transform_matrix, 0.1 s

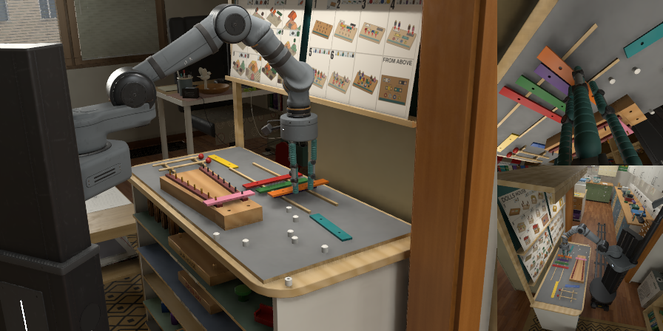R 516 -358 56, 0 0 -100, -57 -82 0, 41. Base. Camera -839 -883 586, 85 43 -31, 44 -90 -4
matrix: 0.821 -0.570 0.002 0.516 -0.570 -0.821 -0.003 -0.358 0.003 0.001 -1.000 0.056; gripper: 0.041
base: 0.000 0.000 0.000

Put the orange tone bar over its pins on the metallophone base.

matrix: 0.821 -0.570 -0.003 0.511 -0.570 -0.821 0.000 -0.314 -0.002 0.002 -1.000 0.074; gripper: 0.031
